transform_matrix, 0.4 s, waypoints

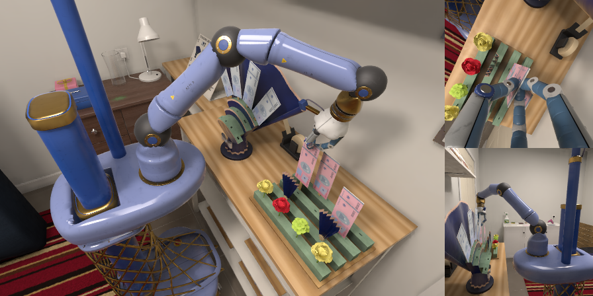R 492 -265 273, -1 35 -94, 100 0 -1, 0, tips 0 -8 147, 6 5 146, -5 4 146. Base. Camera -6 -645 754, 34 68 -65, 89 -46 -2
matrix: 0.007 1.000 -0.006 0.492 0.937 -0.004 0.349 -0.265 0.349 -0.008 -0.937 0.273; gripper: 0.000; thumb: 0.000 -0.008 0.147; index: 0.006 0.005 0.146; middle: -0.005 0.004 0.146
base: 0.000 0.000 0.000

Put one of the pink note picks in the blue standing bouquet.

matrix: -0.029 0.999 0.035 0.442 0.961 0.018 0.276 -0.192 0.275 0.042 -0.961 0.354; gripper: 0.002; thumb: 0.000 0.006 0.139; index: -0.009 -0.005 0.136; middle: 0.009 -0.008 0.136
